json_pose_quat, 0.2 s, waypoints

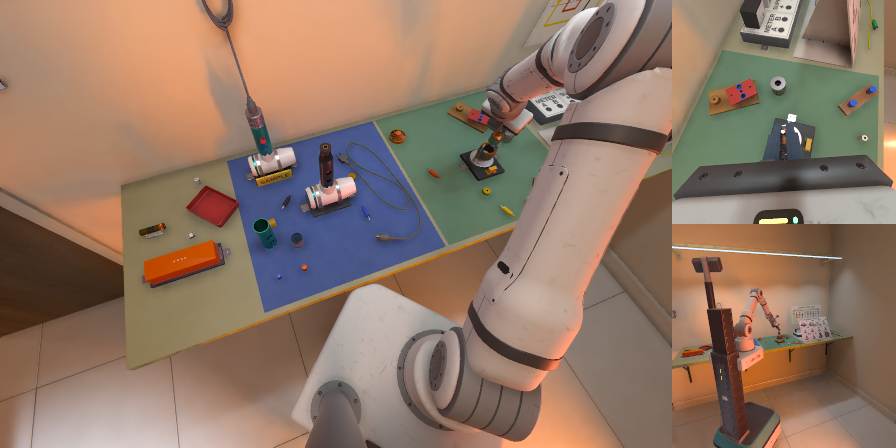R 734 45 152, 54 -24 -81, -41 -91 0, 5. Base. Head 28 63. Camera -21 179 739, 40 21 -89, 47 -88 0
{"arm": {"position": [0.734, 0.045, 0.152], "rotation": [0.065, 0.930, -0.198, 0.303], "gripper": 0.005}, "base": [0.000, 0.000, 0.000], "head": [0.484, 1.099]}

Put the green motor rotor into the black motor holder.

{"arm": {"position": [0.735, 0.045, 0.128], "gripper": 0.000}}
